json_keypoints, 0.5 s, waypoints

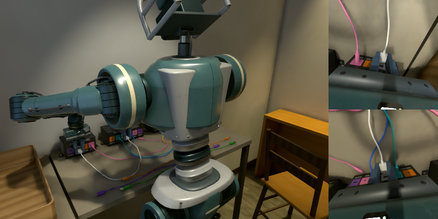R 485 -9 49, 0 0 -100, -1 100 0, 19. L 490 239 49, 0 0 -100, 0 100 0, 19. Base. Camera -525 467 609, 77 -54 -34, -58 -82 1
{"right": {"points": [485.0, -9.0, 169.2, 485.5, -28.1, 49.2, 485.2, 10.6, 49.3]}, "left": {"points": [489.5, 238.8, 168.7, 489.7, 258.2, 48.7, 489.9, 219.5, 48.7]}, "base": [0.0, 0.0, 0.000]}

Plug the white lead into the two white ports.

{"right": {"points": [500.8, -9.6, 169.6, 501.1, -19.4, 49.5, 501.0, 0.6, 49.6]}, "left": {"points": [500.1, 238.9, 168.3, 500.5, 249.3, 48.4, 500.6, 228.9, 48.3]}, "base": [0.1, -0.1, 0.000]}
